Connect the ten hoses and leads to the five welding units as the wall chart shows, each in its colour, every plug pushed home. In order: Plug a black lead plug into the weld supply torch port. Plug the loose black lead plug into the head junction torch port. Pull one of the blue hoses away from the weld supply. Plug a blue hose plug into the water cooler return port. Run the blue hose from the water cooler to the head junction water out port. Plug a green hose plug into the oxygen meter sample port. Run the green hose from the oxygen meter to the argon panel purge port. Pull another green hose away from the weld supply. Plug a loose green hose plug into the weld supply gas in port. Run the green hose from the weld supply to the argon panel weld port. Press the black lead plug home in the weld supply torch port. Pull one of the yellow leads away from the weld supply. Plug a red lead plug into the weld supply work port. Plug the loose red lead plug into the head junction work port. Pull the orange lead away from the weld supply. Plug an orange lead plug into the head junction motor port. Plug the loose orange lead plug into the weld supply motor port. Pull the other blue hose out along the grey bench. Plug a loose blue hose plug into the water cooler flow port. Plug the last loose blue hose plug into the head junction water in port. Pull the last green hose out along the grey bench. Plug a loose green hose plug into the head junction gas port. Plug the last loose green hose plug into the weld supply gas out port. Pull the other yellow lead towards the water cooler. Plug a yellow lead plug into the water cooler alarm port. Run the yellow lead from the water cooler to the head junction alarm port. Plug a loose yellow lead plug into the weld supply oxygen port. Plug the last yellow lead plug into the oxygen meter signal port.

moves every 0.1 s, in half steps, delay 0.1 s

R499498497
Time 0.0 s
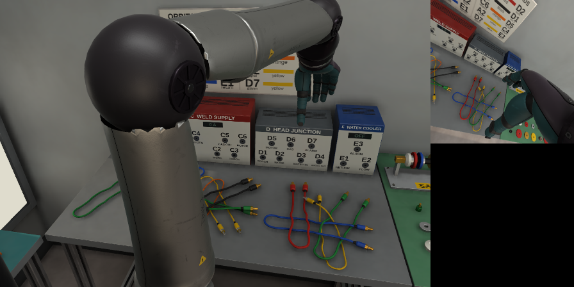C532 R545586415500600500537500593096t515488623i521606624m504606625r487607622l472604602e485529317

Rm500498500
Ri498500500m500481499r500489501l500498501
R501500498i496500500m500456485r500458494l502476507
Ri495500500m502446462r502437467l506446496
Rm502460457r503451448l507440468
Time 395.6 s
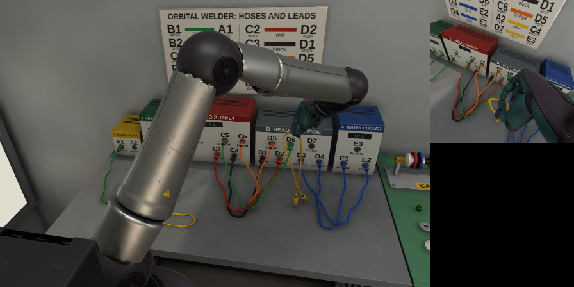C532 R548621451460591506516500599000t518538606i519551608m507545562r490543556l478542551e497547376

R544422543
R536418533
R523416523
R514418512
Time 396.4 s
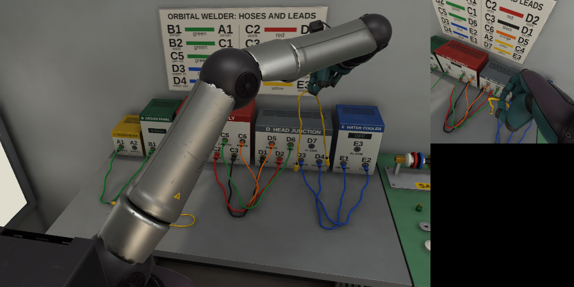C532 R558597460460591506516500599000t518538606i519551608m507545562r490543556l478542551e504555380

hold
hold
hold
R495498497496528502500
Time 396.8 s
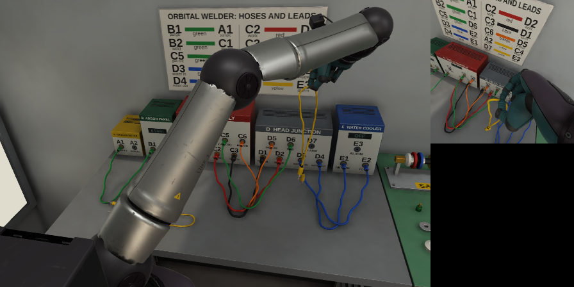C532 R558595460460591506516500599000t518538606i519551608m507545562r490543556l478542551e504555380

R492498495492556504500
R486496488489582505500
R481496485488594504500t501508496i502493496
R479498481488598507500t501509496i502492495e378436485
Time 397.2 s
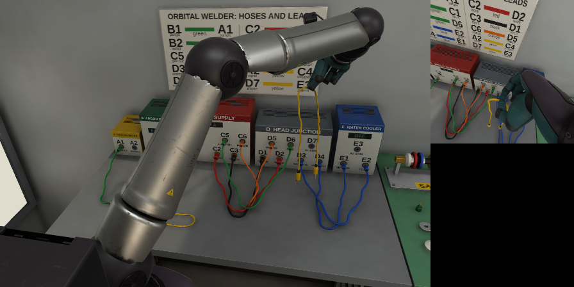C532 R557595460460591513538504592000t518538606i519551608m507545562r490543556l478542551e496549378

R473498480490600508500t500510495i500491494
R469498477491600511500t500512493i499490493
R464496474492602512500t501513493i502488492
R459496471495602511500t501513492
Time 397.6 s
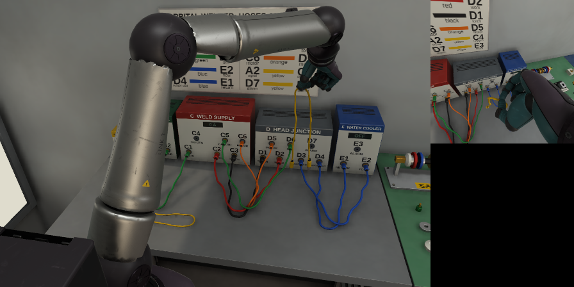C532 R553595458466590527580512558000t518538607i519551608m507545562r490543556l478542551e477539376

R455496470497602508500i502488491
R450496470498602503500t501514492
R450496470499602502500
R450496470498600499500e408510523
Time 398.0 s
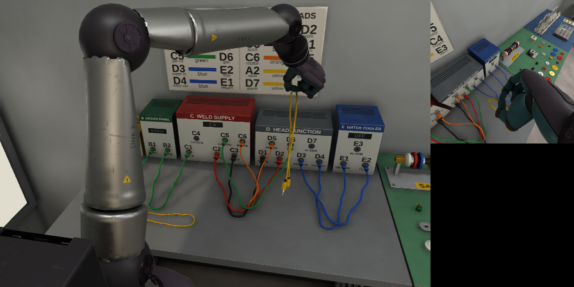C532 R547595454480589541598519506000t518538607i520551608m507545562r490543556l478542551e461535374

R452496471498592499500
R455496473499566497500
R459496475499538497500
R466498475
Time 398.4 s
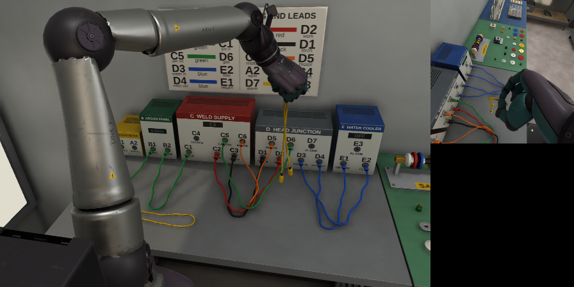C532 R540595450502589545589519459000t518539607i520551608m507545562r490543556l478542551e448537377

R471500479t501512493i502489492
R475500484499502502500t501508496i501492495l500500499
R480502487t501507496i501493495
R483520489
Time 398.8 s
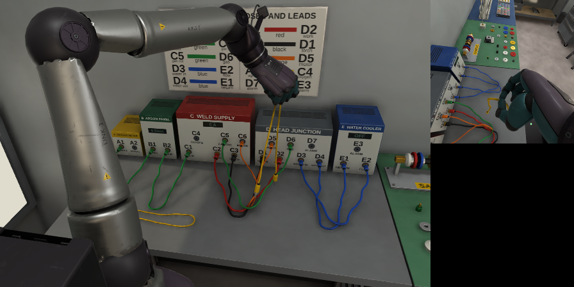C532 R535595447506589545586518452000t518539607i520551609m507545562r490543556l478542551e444536373

R489544491
R496566492
R500580493
R507586490498500499500
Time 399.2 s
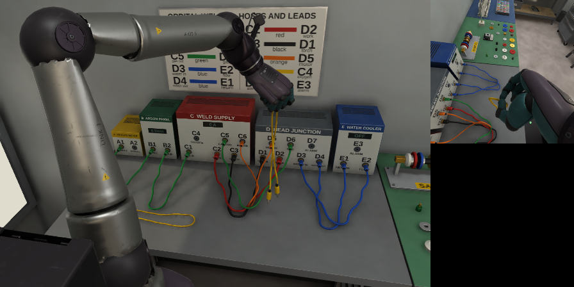C532 R533601446506589544586518452000t517539607i519551609m507545562r490543556l478542550e443536373

R513586487
R525586480499502497500t501508496i502492495
R538586472499502497500t501509495i502491494
R555584460498502496500t501511494i502490493
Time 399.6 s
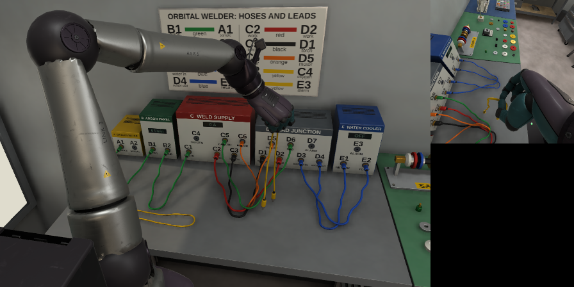C532 R535615445506590544586518452000t517539607i519551609m507545562r490543556l478542550e443538378

R573578447498502496500t502512493i503489492
R586572439498502496500t502513492i503488491
R593568434498502496500t502514492i503487491
R594572433498502496500
